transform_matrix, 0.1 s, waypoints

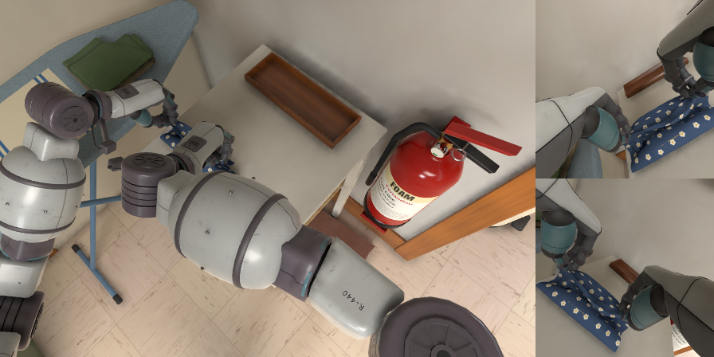R 769 257 100, 16 -2 -99, 98 -10 16, 0, tips 22 58 150, 30 70 153, 5 68 152. L 814 418 100, 15 -4 -99, -95 27 -16, 0, tips 21 -55 151, 29 -68 154, 6 -66 153. Base. Camera 537 -27 782, 32 21 -93, 41 -91 -6
right matrix: 0.099 0.983 0.156 0.769 0.995 -0.097 -0.021 0.257 -0.005 0.158 -0.987 0.100; gripper: 0.000; thumb: 0.022 0.058 0.150; index: 0.030 0.070 0.153; middle: 0.005 0.068 0.152
left matrix: -0.271 -0.950 0.152 0.814 -0.962 0.268 -0.040 0.418 -0.003 -0.157 -0.988 0.100; gripper: 0.000; thumb: 0.021 -0.055 0.151; index: 0.029 -0.068 0.154; middle: 0.006 -0.066 0.153
base: 0.000 0.000 0.000

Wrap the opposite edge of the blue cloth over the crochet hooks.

right matrix: 0.099 0.983 0.156 0.767 0.995 -0.097 -0.021 0.258 -0.005 0.158 -0.987 0.100; thumb: 0.024 0.070 0.145; index: 0.029 0.058 0.149; middle: 0.006 0.065 0.151
left matrix: -0.271 -0.950 0.152 0.812 -0.962 0.268 -0.040 0.419 -0.003 -0.157 -0.988 0.100; thumb: 0.024 -0.071 0.145; index: 0.029 -0.055 0.149; middle: 0.006 -0.062 0.151
